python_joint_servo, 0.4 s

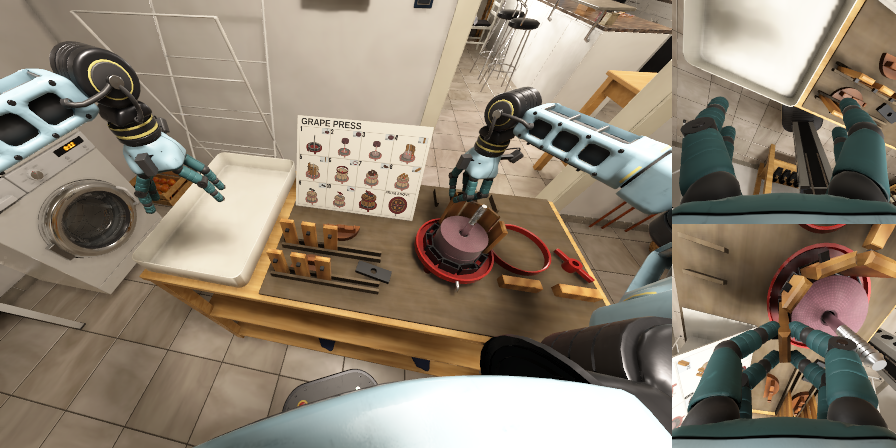R joints 94 77 -94 91 -88 91 22, 459 -448 1041, -2 1 -100, -99 13 2, 6, tips 19 -11 130, 19 12 131, -19 12 130, -19 -10 130. L joints 102 40 -90 84 -82 98 -46, 529 201 1130, 0 0 -100, 0 -100 0, 112, tips 19 66 131, 19 -66 131, -19 -66 131, -19 66 131. Torso joints 768. Base. Camera 127 -20 1462, 60 -15 -79, -25 -97 0
right.servo_j([1.649, 1.342, -1.642, 1.594, -1.544, 1.592, 0.385])
right.gripper.move(0.006)
right.move_thumb(0.019, -0.011, 0.130)
right.move_index(0.019, 0.012, 0.131)
right.move_middle(-0.019, 0.012, 0.130)
right.move_ring(-0.019, -0.010, 0.130)
left.servo_j([1.779, 0.706, -1.576, 1.470, -1.426, 1.715, -0.796])
left.gripper.move(0.112)
left.move_thumb(0.019, 0.066, 0.131)
left.move_index(0.019, -0.066, 0.131)
left.move_middle(-0.019, -0.066, 0.131)
left.move_ring(-0.019, 0.066, 0.131)
torso.move(0.768)
base.move(0.000, 0.000, 0.000)

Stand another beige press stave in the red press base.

right.servo_j([1.652, 1.340, -1.739, 1.593, -1.544, 1.498, 0.383])
right.gripper.move(0.000)
right.move_thumb(0.019, 0.001, 0.125)
right.move_index(0.019, -0.007, 0.121)
right.move_middle(-0.019, -0.006, 0.122)
right.move_ring(-0.019, 0.007, 0.122)
left.servo_j([1.784, 0.707, -1.585, 1.471, -1.421, 1.710, -0.796])
